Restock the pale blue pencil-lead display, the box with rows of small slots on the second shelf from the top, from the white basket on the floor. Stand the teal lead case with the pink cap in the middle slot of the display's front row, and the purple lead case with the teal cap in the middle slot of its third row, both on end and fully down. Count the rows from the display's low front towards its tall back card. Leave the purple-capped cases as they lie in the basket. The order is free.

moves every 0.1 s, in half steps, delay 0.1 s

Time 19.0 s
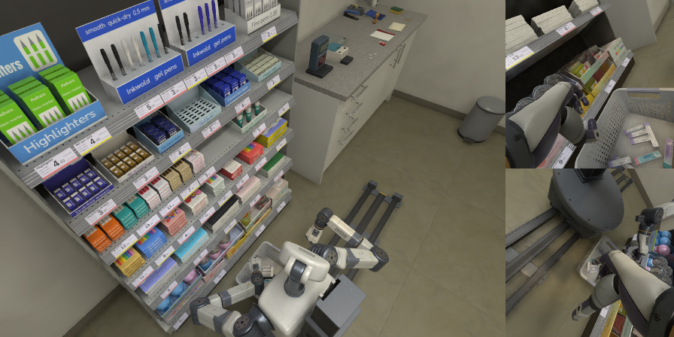C549 R574894451505595530444528422072t515488623i516605624m506544574r490540567l478539560e638851402 L492923428504592538516537408018t517476606i517430608m506456575r490460566l479461560e423862349

R500544500e500544500 L500544500e500544500
R500542500e500544500 L500542500e500544500
R500542500e500544500 L500542500e498544500
R500542500e500544500 L498542500e498544500
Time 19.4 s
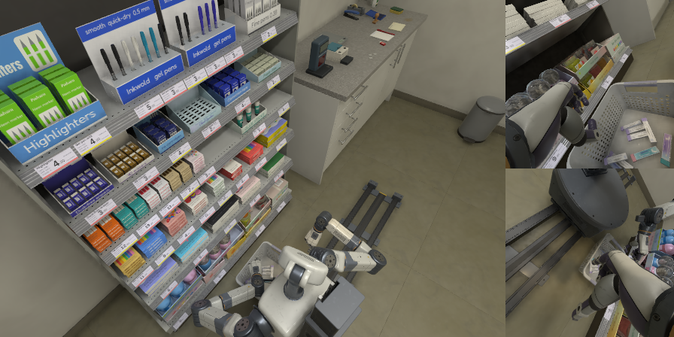C549 R574902451505595530444528422072t515488623i516605624m506544574r490540567l478539560e638859402 L492931428504592538515537408018t517476606i517430608m506456575r490460566l479461560e423871349

R500538500e500544502 L500538500e497542503
R500532500e500540502 L500532500e497536503
R500524500e500530502 L500524500e498528502
R500514500e500516500 L500514500e498516500
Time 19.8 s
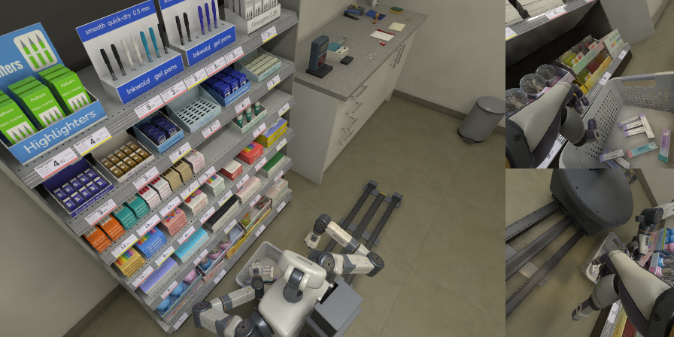C549 R574909451505595530444527422072t515488623i516605624m506544574r490540567l478539560e638868402 L492938428504592538515537408018t517476606i517430608m506456575r490460566l479461560e423879349

R500506500 L500506500
hold
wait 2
L500504500498500500500
L506512501492500500500
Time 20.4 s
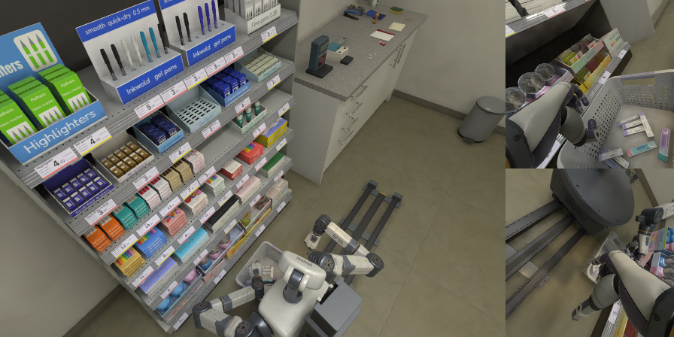C549 R574910451505595530444528422072t515488623i516605624m506544574r490540567l478539560e638870402 L491940428504592538516537408018t517476606i517430608m506456575r490460566l479461560e422881349

L512524499483502498500
L518540500472502496500
L522558499462502496500e521494540
L526580498460504495500e533500546
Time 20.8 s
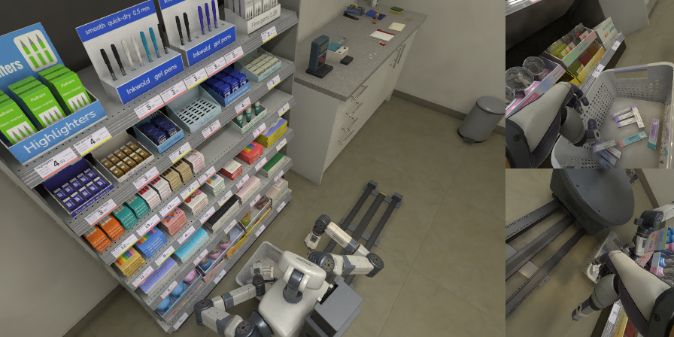C549 R574910451505595530444528422072t515488623i516605624m506544574r490540567l478539560e638870402 L494946428506597525515524404018t517476606i517430608m506456575r490460566l479461560e424881352

L524600499462504496500e542512540
L516614500473502498500e548528520
L510616500485500499500e550538505
L503608497494500499500e548542493
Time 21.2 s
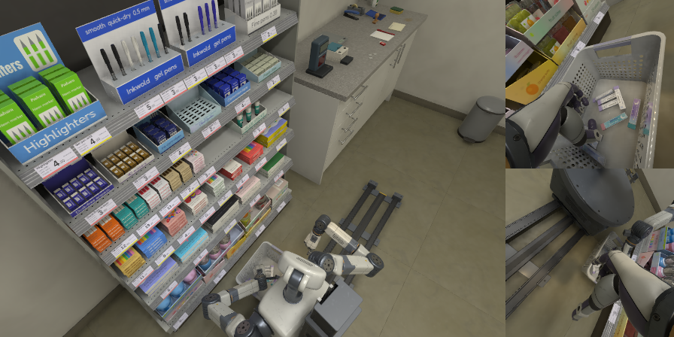C549 R574910451505595530444528422072t515488623i516605624m506544574r490540567l478539560e638870402 L498966427508600502514501401018t517476606i517430608m506456575r490460566l479461560e432883360

L502592498e543538490
L500576498e537532492
L500560500
L500542500
